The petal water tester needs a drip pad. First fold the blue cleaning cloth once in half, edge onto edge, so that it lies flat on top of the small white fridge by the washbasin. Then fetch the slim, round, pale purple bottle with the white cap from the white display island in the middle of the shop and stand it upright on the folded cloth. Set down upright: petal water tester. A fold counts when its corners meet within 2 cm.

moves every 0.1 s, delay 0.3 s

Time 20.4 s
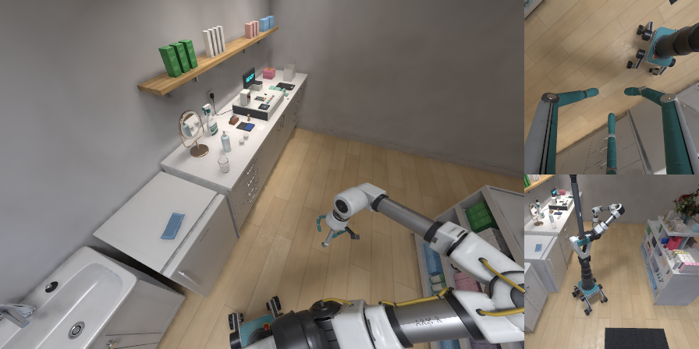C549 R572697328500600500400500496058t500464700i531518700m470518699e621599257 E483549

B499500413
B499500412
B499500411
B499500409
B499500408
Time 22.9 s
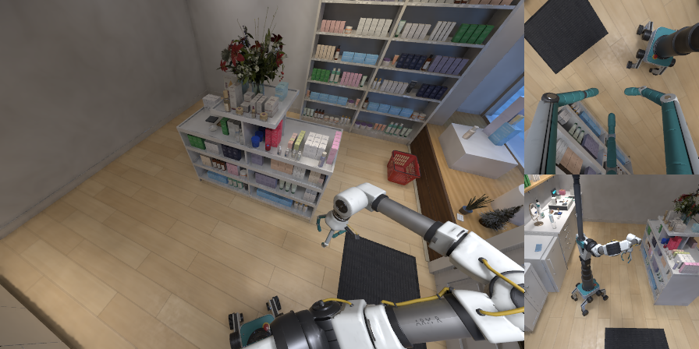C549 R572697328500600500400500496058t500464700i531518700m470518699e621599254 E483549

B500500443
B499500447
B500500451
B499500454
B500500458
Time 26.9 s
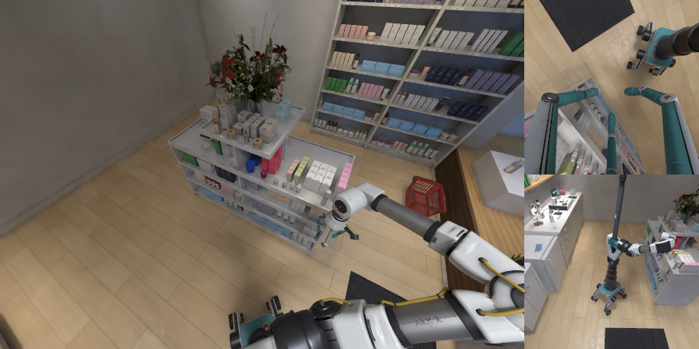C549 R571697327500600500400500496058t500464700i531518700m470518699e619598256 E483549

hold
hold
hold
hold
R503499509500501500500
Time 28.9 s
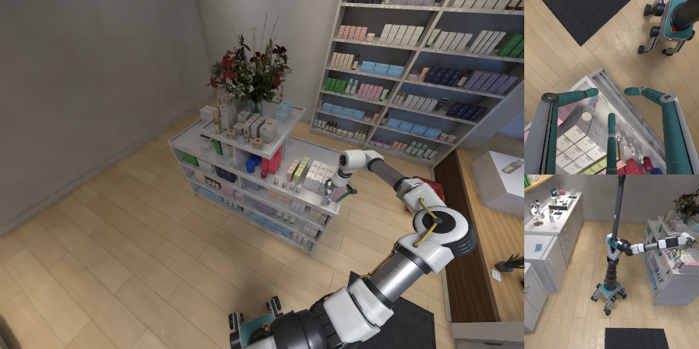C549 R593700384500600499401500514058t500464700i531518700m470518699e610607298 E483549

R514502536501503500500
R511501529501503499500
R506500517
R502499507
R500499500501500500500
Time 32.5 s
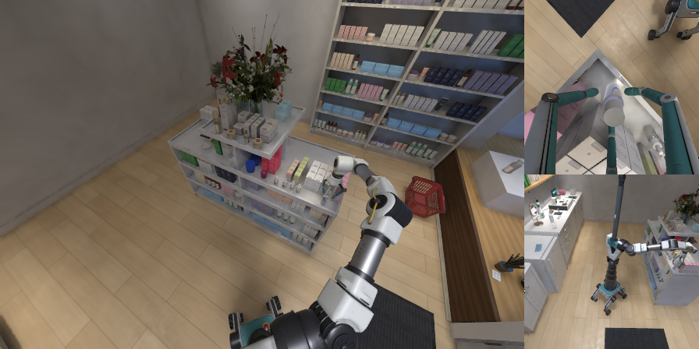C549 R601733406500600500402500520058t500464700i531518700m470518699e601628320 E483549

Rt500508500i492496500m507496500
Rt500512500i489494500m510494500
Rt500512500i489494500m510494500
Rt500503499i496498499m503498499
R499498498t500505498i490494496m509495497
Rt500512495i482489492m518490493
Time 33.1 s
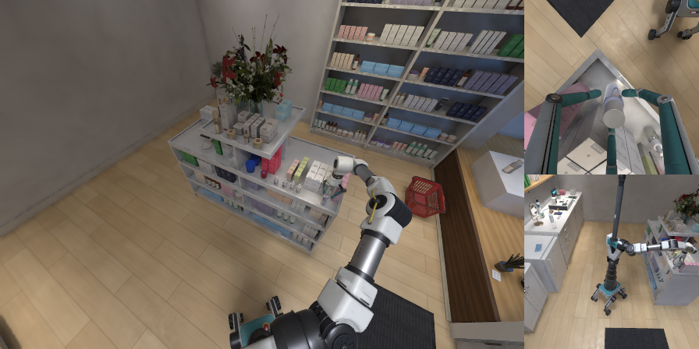C549 R601733406500600500402500520038t500475700i522513700m478513699e601628320 E483549

Rt500515495i480488492m521489492
Rt500515495
Rt500514496i480489493
hold
Rm521489493
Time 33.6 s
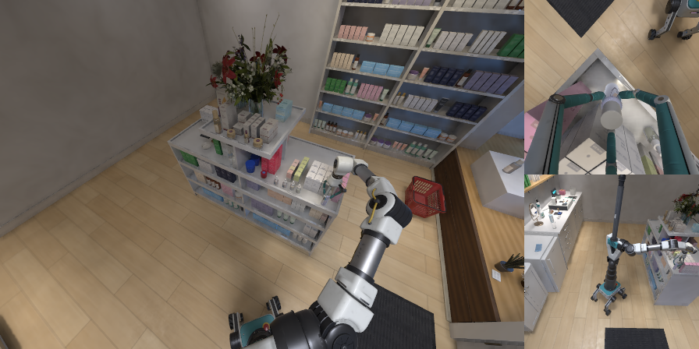C549 R601733406500600500402500520031t500478698i519511699m480511698e601628320 E483549

Rt500509498i485491495m516492495
hold
hold
R499493498t500510497
R499487498
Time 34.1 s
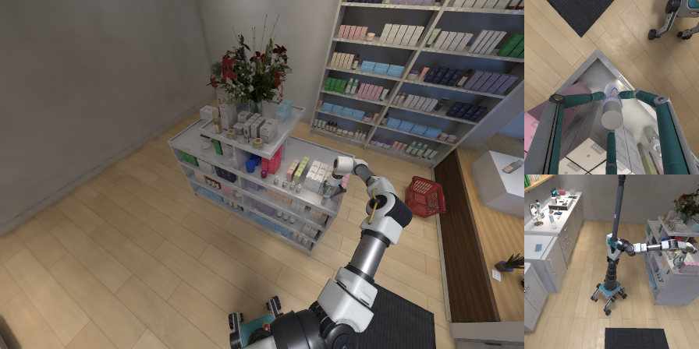C549 R601733406500600500402500520032t500478698i519511699m480511698e601628320 E483549

R499478498
R499470498e501496497
R497459495t500511497i484491495m517492495
R495451491t500513496i481489493m520490493
R488450478t500515495i478488492m522489492
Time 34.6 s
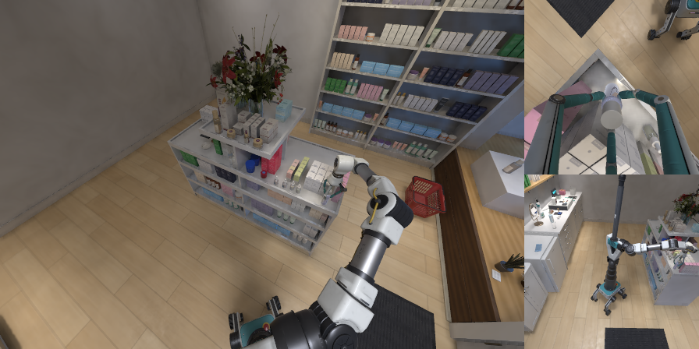C549 R601729406500600500402500520032t500478698i519511699m480511698e601625319 E483549

R482456465t500516495i477487491m523488491
R476466452500498500500
R476475443499497500500m523487491
R476481438499495500500
R476485435499494500500
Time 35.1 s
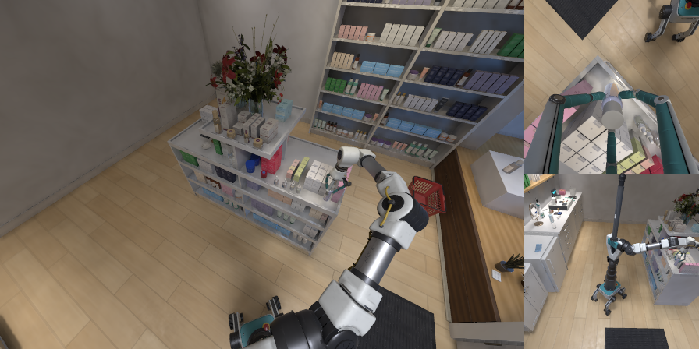C549 R598712400500600500402500520031t500479698i519511699m480511698e603616312 E483549

R476487434499493500500e525490454
R477488433499493500500e523493454
R477489434499493500500e520494455
R477489434499493500500
R477488434499493500500
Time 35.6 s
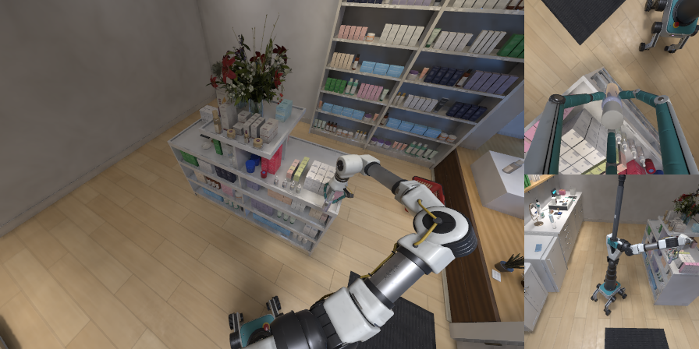C549 R589705376500600501401500513031t500479698i519511699m480511698e613606292 E483549

R477488434499493500500
R478489438499494500500
R480490444499494500500
R484491453499495500500
R487493462
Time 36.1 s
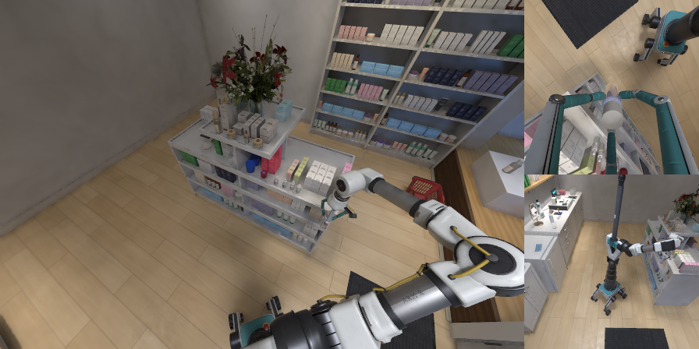C549 R579700346500600501400500502031t500479698i519511699m480511698e620601268 E483549

R492495475499498501500
R495497487
hold
hold
hold
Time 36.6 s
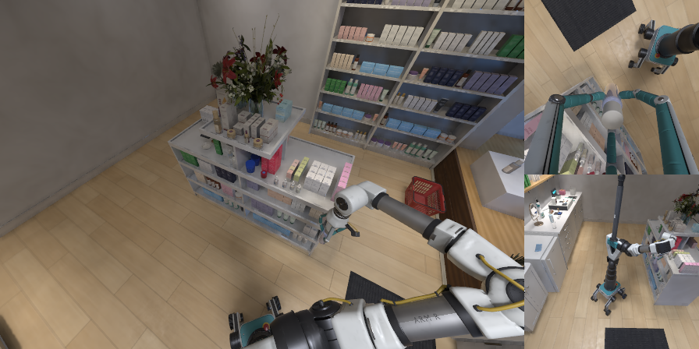C549 R574698330500600501400500496031t500479698i519511699m480511698e621599258 E483549

hold
Rt500515496i477486491m524488491
R499498500
hold
R498498500
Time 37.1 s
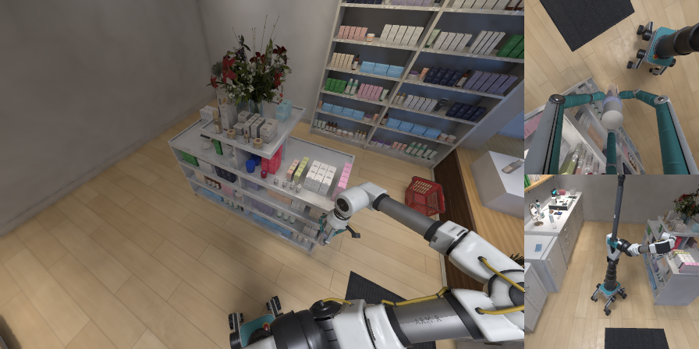C549 R573698329500600500400500496031t500479698i519511699m480511698e621599258 E483549

hold
hold
hold
hold
B500500501
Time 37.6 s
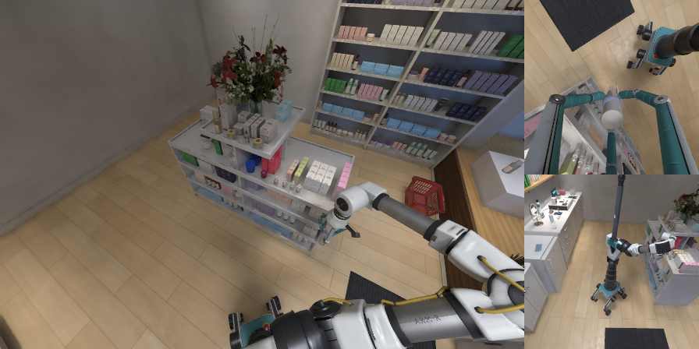C549 R573697330500600500400500496031t500479698i519511699m480511698e621599258 E483549

B501502504
B501504509
B502506514
B503508519
B504510523
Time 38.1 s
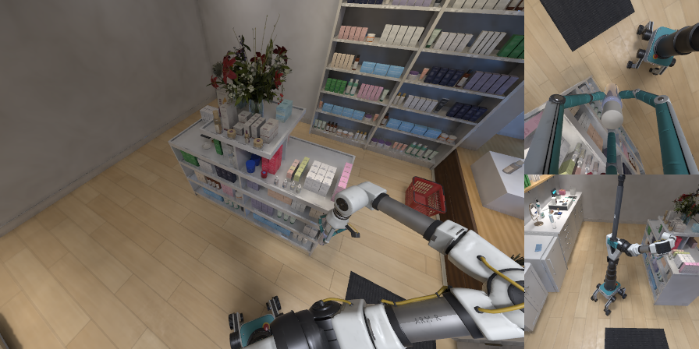C549 R573698330499600500400499496031t500479698i519511699m480511698e620599259 E483549

B504512528
B505514533
B506516538
R499499499 B506517542
B507519546
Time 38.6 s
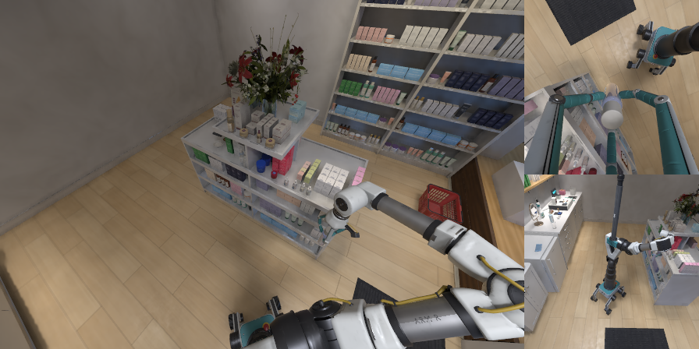C549 R572697329500600500400500496031t500479698i519511699m480511698e618599260 E483549

B507521550
B508523554
B508525559
B509527562
Ri476488491m523487491 B509528566
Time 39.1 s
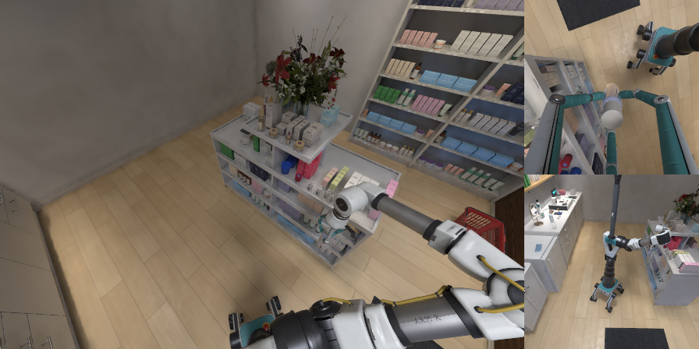C549 R572698329500600500400500496031t500479698i519511699m480511698e618599260 E483549

B509529569
B510531572
B510532575
B511533578
B510534581
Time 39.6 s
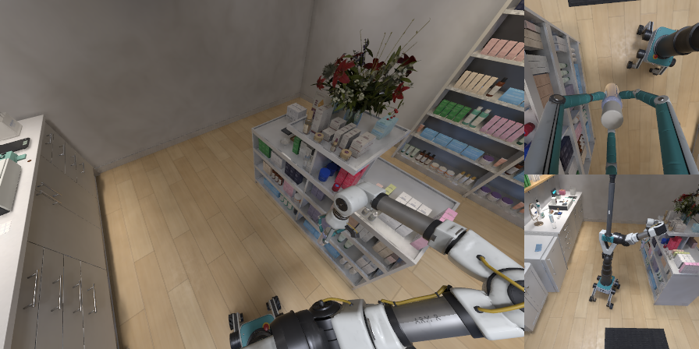C549 R572698329500600500400500496031t500479698i519511699m480511698e617599261 E483549

B511536583
B511537585
Ri477486491m524488491 B512537586
B511538588
B511538589
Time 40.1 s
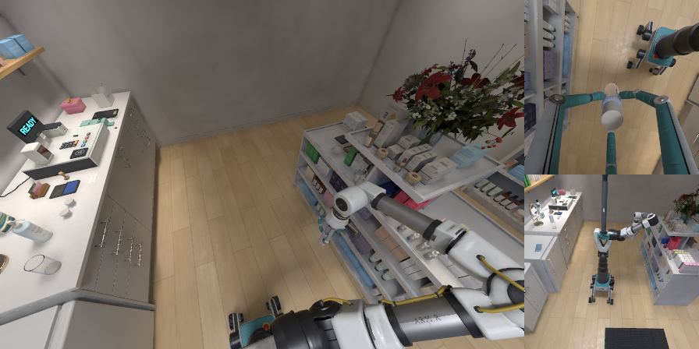C549 R572698329500600500400500496031t500479698i519511699m480511698e616599262 E483549

R499498498 B511539591
B512539592
B512539592
B512539592
B512539592
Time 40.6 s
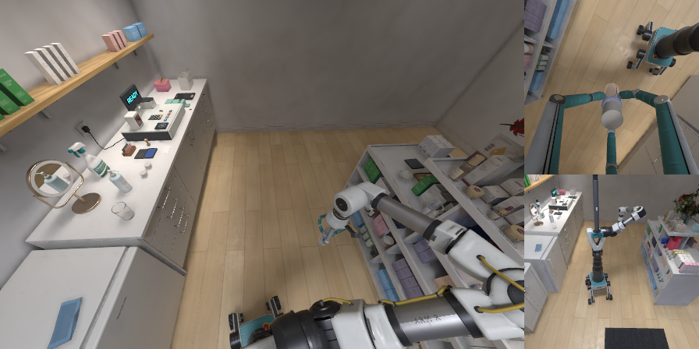C549 R572698329500600500400500496031t500479698i519511699m480511698e620599258 E483549

B512540592
B511540591
B511539591
B511538590
B512538588
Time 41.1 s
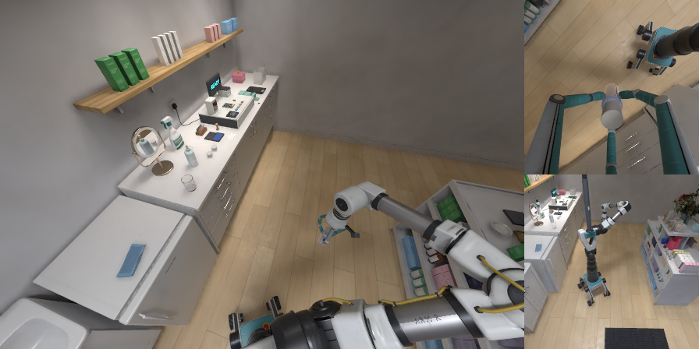C549 R572698329500600500400500496031t500479698i519511699m480511698e620599258 E483549

B511537587
B511536585
B511535583
B511535581
B510534578
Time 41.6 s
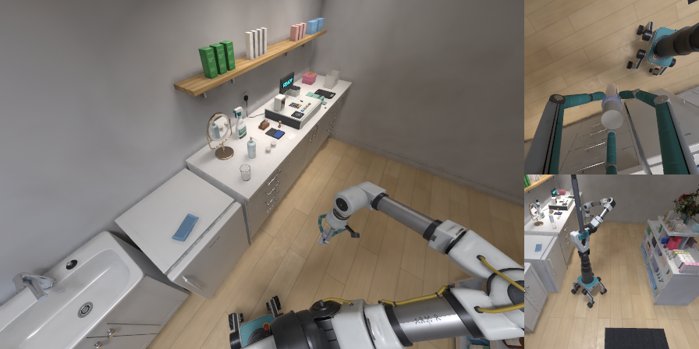C549 R573698329500600500400500496031t500479698i519511699m480511698e617599261 E483549

B510532576
B510531573
B509529570
B509528566
B509526562
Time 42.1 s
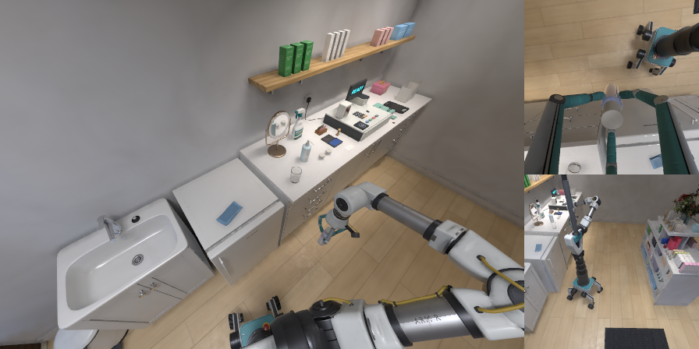C549 R573697329500600500400500496031t500479698i519511699m480511698e618599261 E483549

B508525558
B507523555
B507522551
B507520547
B506518543
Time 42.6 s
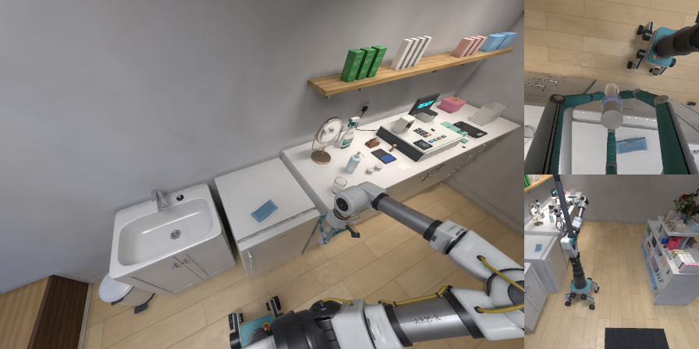C549 R573698329500600500400500496031t500479698i519511699m480511698e619599260 E483549

B506516538
B505514534
B504512529
B503510524
B503508519
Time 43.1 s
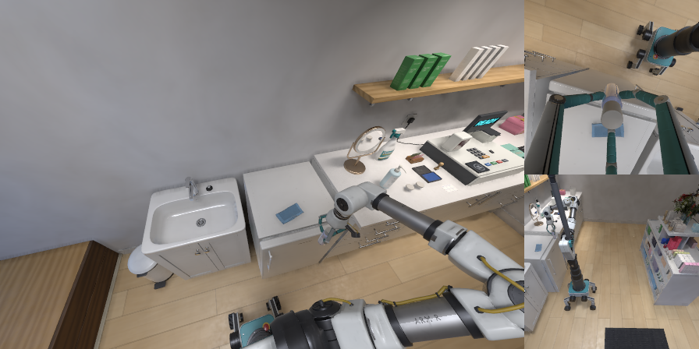C549 R574698330500600500400500496031t500479698i519511699m480511698e620599260 E483549

B503506515
B502504510
hold
hold
hold
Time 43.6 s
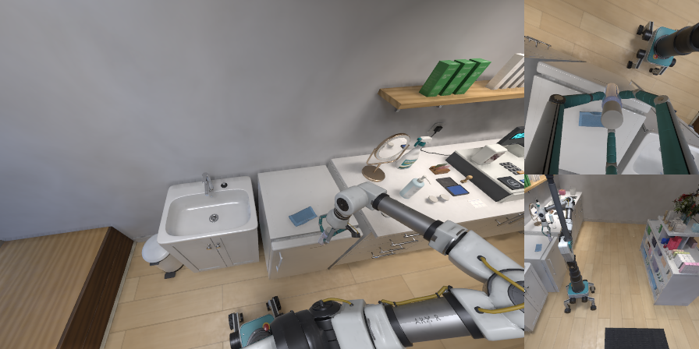C549 R574698330500600500400500496031t500479698i519511699m480511698e621599259 E483549

hold
hold
hold
hold
R497501509
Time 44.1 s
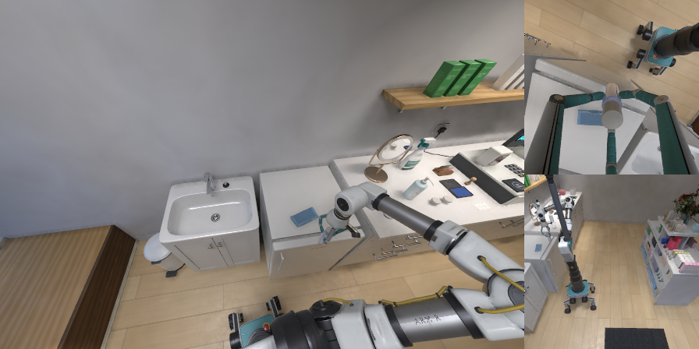C549 R573698330500600500400500496031t500479698i519511699m480511698e621599258 E483549

R496503520
R494507533
R493509542
R492511549t500514496m524488490
R491512554
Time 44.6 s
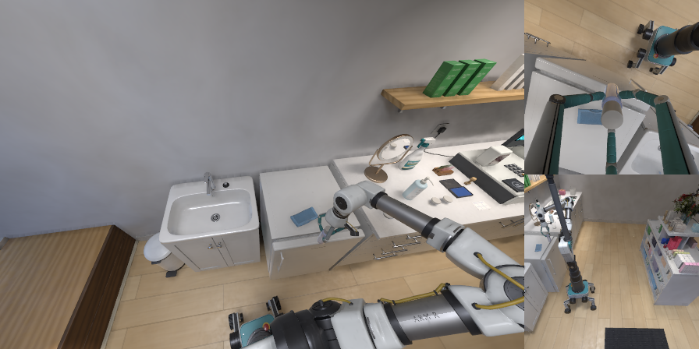C549 R573698334500600500400500496031t500479698i519511699m480511698e620600265 E483549

R491515557
R491516556
R492518552
R492519548
R493520542
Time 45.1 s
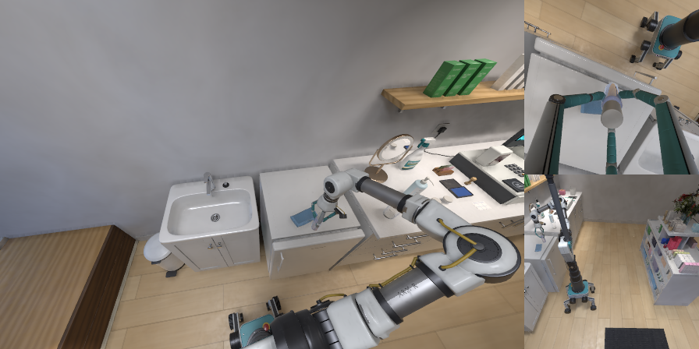C549 R569704355500600499400500496031t500478698i520510699m481511698e613601286 E483549

R493519537
R494515530
R496512524i475488490m523487491
R497507515
hold
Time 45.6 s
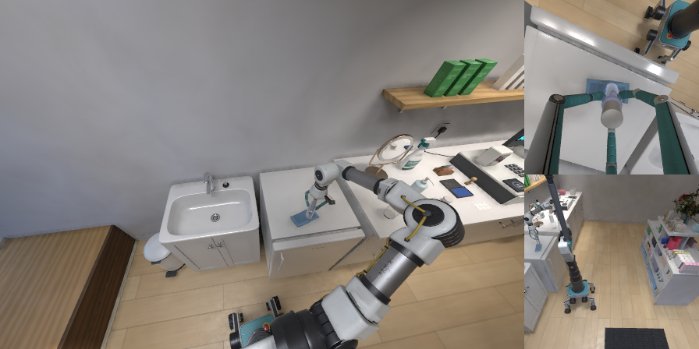C549 R566713374500600499400500496031t500478698i520510699m481511698e605605302 E483549

hold
hold
hold
hold
R499503498i477487491m524488491
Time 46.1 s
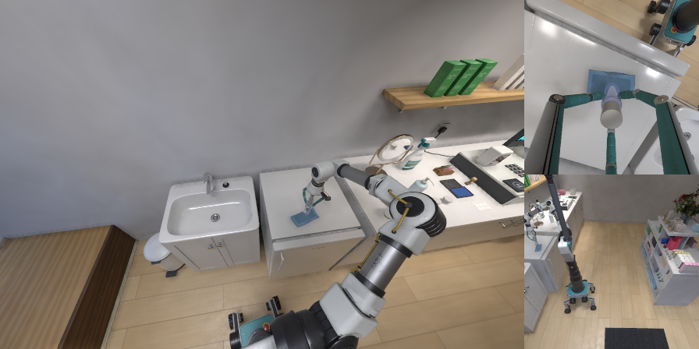C549 R565716380500600500400500496031t500478698i519511698m480510698e603607306 E483549

R500509499
R500516499
R500520500
R500520499
R500517499
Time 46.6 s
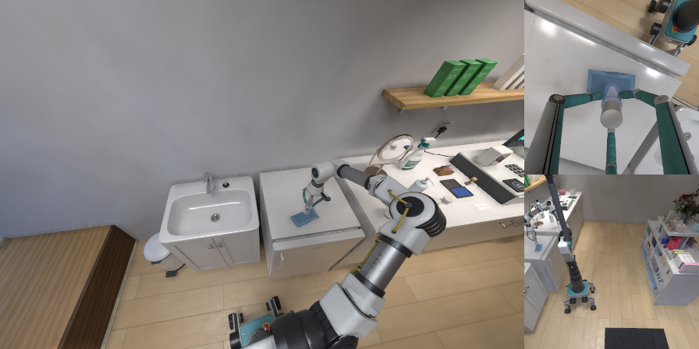C549 R565718380500600500400500496031t500478698i519511699m480510698e603608307 E483549

R500513499
R499510499
R499508499
R499506498
R499503498
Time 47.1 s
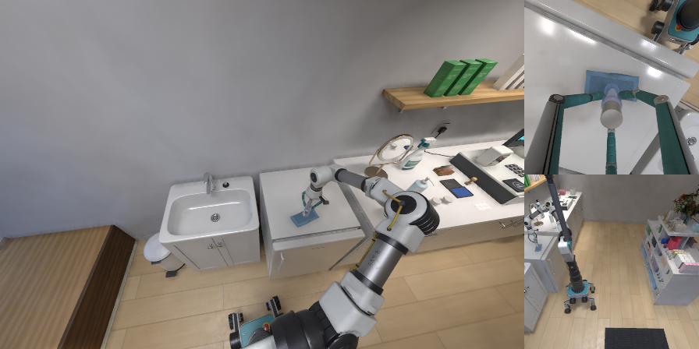C549 R566726380500600500400500496031t500478698i519511699m480510698e602611309 E483549

hold
hold
hold
Rt500507498i488493496m512494496
Rt500499500i500500501m500500501
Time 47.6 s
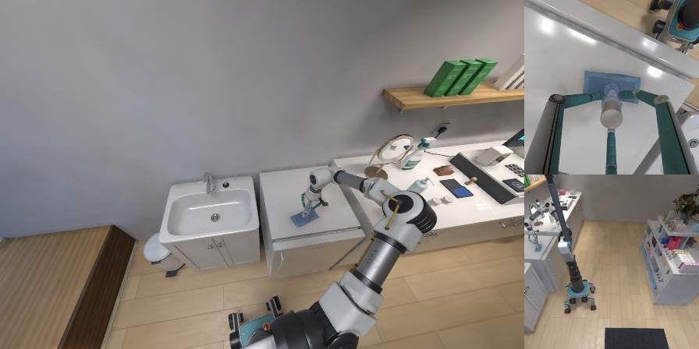C549 R566729380500600500400500496031t500478698i519511699m480510698e602611310 E483549

Ri501501500m499500500
Rt500499500i501501500m499501500
Rt500498500i501501499m499501499
Rt500498500i502501500m498501500
Rt500491500i508505500m493504500
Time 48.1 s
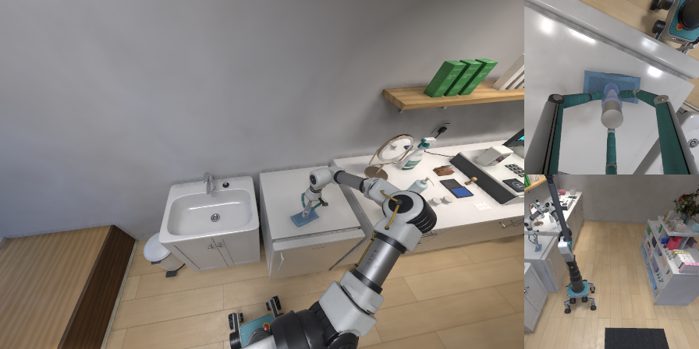C549 R566729380500600500400500496035t500476698i521512699m478511699e602611310 E483549

Rt500485501i513508501m488508501
Rt500487501m489507501
Ri506504500
hold
hold
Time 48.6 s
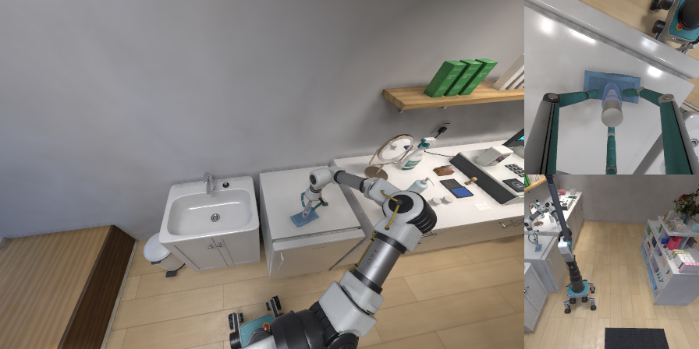C549 R566728380500600500400500496061t500463699i532518700m469518699e602611310 E483549

hold
hold
R499499499t500499500
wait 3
R499494498
R500487498
R499477498
R499469498
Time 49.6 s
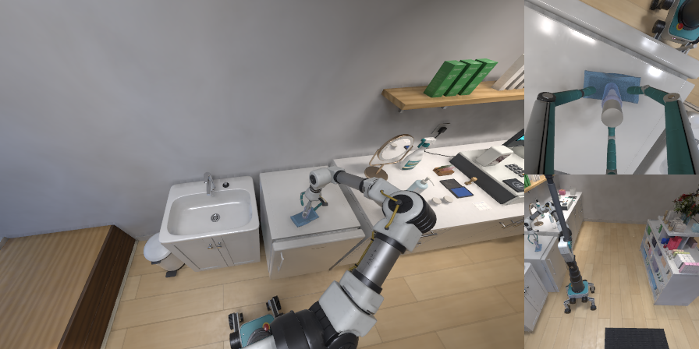C549 R566729380500600500400500496069t500459699i535521699m465520699e602611310 E483549

R499463498e504493490
R499458497
R497455493
R494452487
R490452477
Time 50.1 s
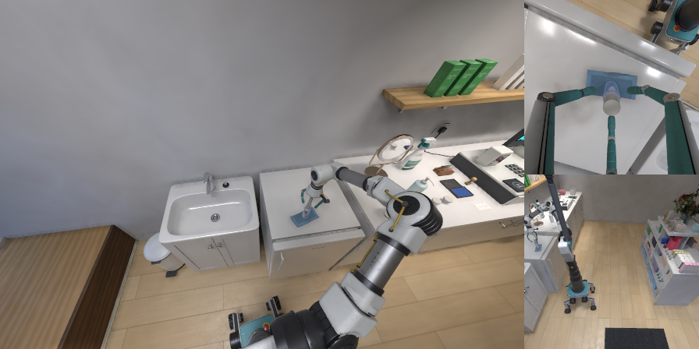C549 R566718380500600500400500496069t500459699i535521699m465520699e603607306 E483549

R486452468
R483456462
R483460461
R485466464
R487472470
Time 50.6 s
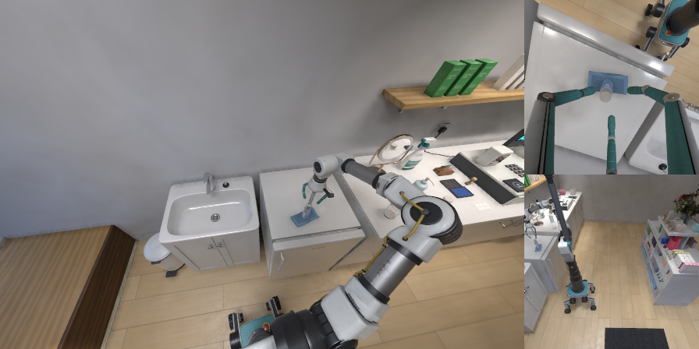C549 R562699372500600500400500496069t500459699i535521699m465520699e604598295 E483549

R491480478
R494488488
hold
hold
hold
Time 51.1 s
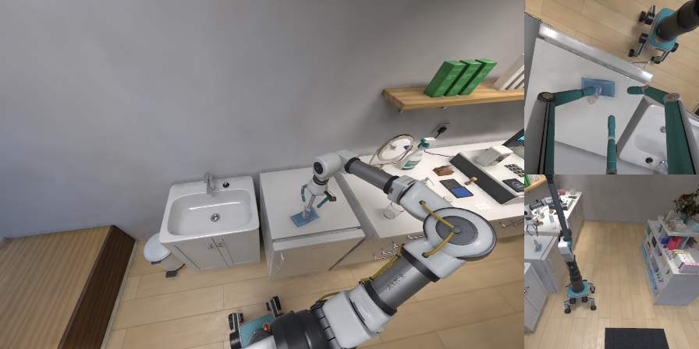C549 R558687360500600500400500496069t500459699i535521699m465520699e605593286 E483549

hold
hold
hold
hold
hold
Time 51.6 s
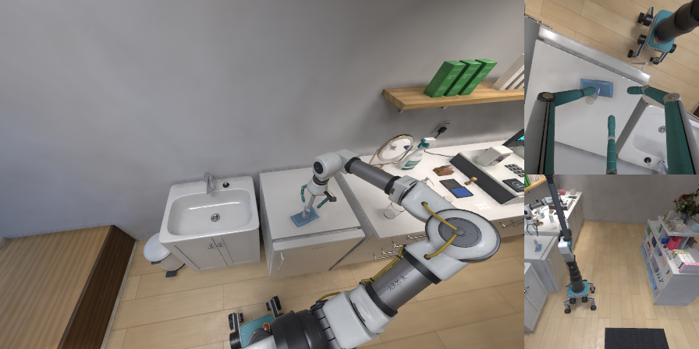C549 R557686360500600500400500496069t500459699i535521699m465520699e605593286 E483549

hold
hold
hold
hold
hold
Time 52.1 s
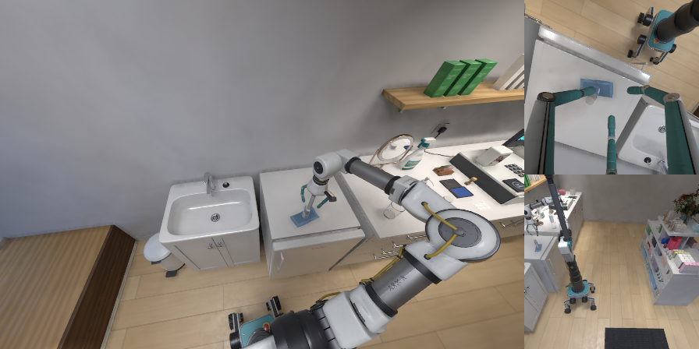C549 R557686360500600500400500496069t500459699i535521699m465520699e605593286 E483549

done
